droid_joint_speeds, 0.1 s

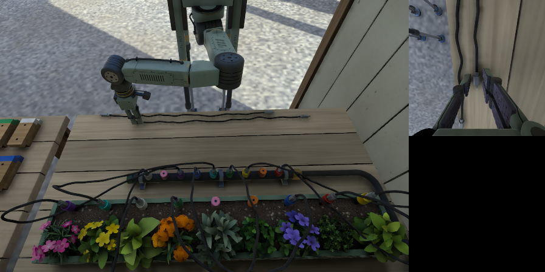R joints -15 99 85 111 -101 -91 -7, 571 -305 40, 0 0 -100, 100 1 0, 24. Torso joints 594. Base. Camera 1123 -18 716, -56 -1 -83, 1 100 -2

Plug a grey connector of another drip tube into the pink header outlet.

[0.01, -0.08, 0.09, 0.02, 0.10, 0.05, -0.02, 0.80, -0.001, 0.000, 0.000, 0.00]
